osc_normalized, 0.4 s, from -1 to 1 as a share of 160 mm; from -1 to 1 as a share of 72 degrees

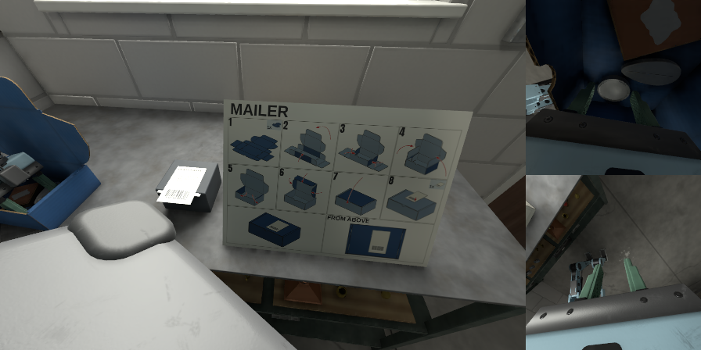R 366 -337 214, 0 1 -100, 0 -100 -1, 38. L 112 661 20, 14 -27 -95, 89 46 0, 63. Base. Head 37 44. Camera 189 50 426, 57 43 -70, 61 -80 0

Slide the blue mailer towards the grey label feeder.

[0.000, 0.000, 0.000, 0.000, 0.000, 0.000, 0.30, -0.031, -0.010, 0.420, 0.003, -0.003, -0.007, -0.15, 0.000, 0.000, 0.000, 0.000, 0.000]
